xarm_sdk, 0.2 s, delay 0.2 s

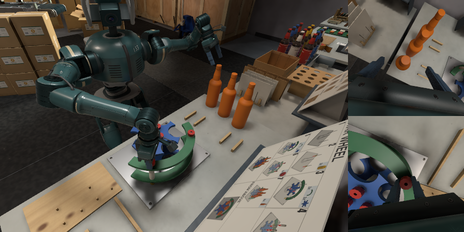R 566 -160 150, 0 0 -100, 64 -77 0, 29. L 313 453 303, 50 18 -85, 35 -94 0, 110. Base. Camera 919 -362 724, -57 49 -65, 63 78 3
right.set_servo_cartesian([565.5, -159.6, 149.7, -179.8, 0.2, 39.7])
right.set_gripper_position(223)
left.set_servo_cartesian([312.7, 452.6, 302.7, 179.8, -31.9, 20.5])
left.set_gripper_position(850)
base.move(0.0, 0.0, 0.0)

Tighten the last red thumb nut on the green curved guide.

right.set_servo_cartesian([565.6, -159.5, 149.7, -180.2, 0.5, -9.4])
right.set_gripper_position(0)
left.set_servo_cartesian([312.8, 452.7, 302.7, 179.8, -31.9, 20.5])
